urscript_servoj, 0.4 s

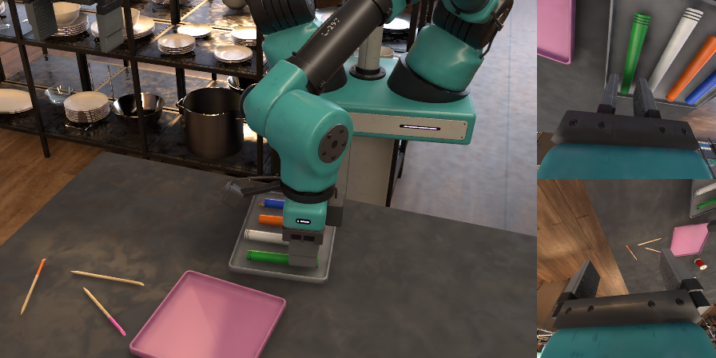R joints 0 28 74 -20 79 17, 651 -399 298, 0 0 -100, 22 98 0, 94. L joints -28 65 66 -21 60 -51, 729 -80 33, 1 0 -100, -100 1 -1, 26. Camera 1379 -35 595, -82 -12 -56, -15 99 1
servoj([-0.0067, 0.4845, 1.2961, -0.3569, 1.3760, 0.3007]) # right
rq_move(0) # right
servoj([-0.4830, 1.1322, 1.1519, -0.3581, 1.0455, -0.8867]) # left
rq_move(184) # left

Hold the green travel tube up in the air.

servoj([-0.4779, 1.1439, 1.1662, -0.3680, 1.0168, -0.8779]) # left
